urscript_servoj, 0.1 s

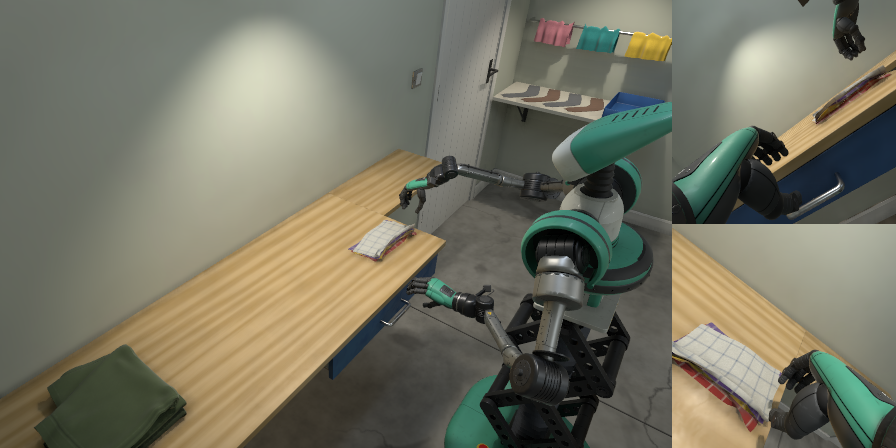R joints 55 32 -48 93 34 -74 42, 602 -121 973, 4 8 -100, 100 4 4, 36, tips 15 21 124, 21 72 125, 4 73 125, -12 73 121, -28 75 109. L joints -22 53 -32 131 -62 -50 96, 386 189 878, 67 0 -74, -74 0 -67, 52, tips 15 -13 124, 21 -80 126, 4 -81 125, -13 -81 121, -28 -83 109. Torso joints 305. Base. Camera -80 1282 1924, 49 -67 -56, -80 -60 1
servoj([0.9544, 0.5573, -0.8345, 1.6218, 0.6018, -1.2993, 0.7308]) # right
rq_move(159) # right
set_thumb([0.015, 0.021, 0.124]) # right
set_index([0.021, 0.072, 0.125]) # right
set_middle([0.004, 0.073, 0.125]) # right
set_ring([-0.012, 0.073, 0.121]) # right
set_little([-0.028, 0.075, 0.109]) # right
servoj([-0.3768, 0.9240, -0.5548, 2.2902, -1.0899, -0.8726, 1.6808]) # left
rq_move(117) # left
set_thumb([0.015, -0.013, 0.124]) # left
set_index([0.021, -0.080, 0.126]) # left
set_middle([0.004, -0.081, 0.125]) # left
set_ring([-0.013, -0.081, 0.121]) # left
set_little([-0.028, -0.083, 0.109]) # left
set_torso([0.305])
set_base([0.000, 0.000, 0.0000])

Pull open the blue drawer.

servoj([0.9918, 0.5294, -0.8313, 1.5494, 0.6353, -1.3139, 0.6892]) # right
rq_move(158) # right
set_thumb([0.015, 0.022, 0.124]) # right
set_index([0.022, 0.072, 0.125]) # right
set_middle([0.004, 0.072, 0.125]) # right
set_little([-0.028, 0.074, 0.109]) # right
servoj([-0.4118, 0.8898, -0.5770, 2.1875, -1.2791, -0.8547, 1.8323]) # left
set_little([-0.027, -0.082, 0.109]) # left
